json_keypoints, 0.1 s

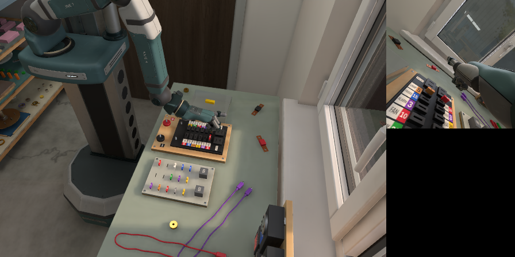R 112 576 768, 5 42 -91, 11 90 42, 0, tips 64 95 80, 22 49 70, 5 49 73. Base. Camera 801 658 1533, -66 -15 -73, -22 98 -1
{"arm": {"points": [106.9, 526.1, 877.1, 111.3, 567.1, 764.0, 113.5, 585.2, 772.4], "thumb": [64.2, 95.4, 79.6], "index": [22.4, 49.4, 70.2], "middle": [4.9, 49.2, 73.4]}, "base": [0.0, 0.0, 0.000]}

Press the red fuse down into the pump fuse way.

{"arm": {"points": [105.0, 521.0, 871.8, 110.7, 570.1, 762.0, 112.8, 587.5, 771.7], "thumb": [62.2, 96.9, 79.6], "index": [22.4, 49.8, 69.5], "middle": [5.0, 49.6, 72.7]}, "base": [0.1, 0.0, 0.000]}
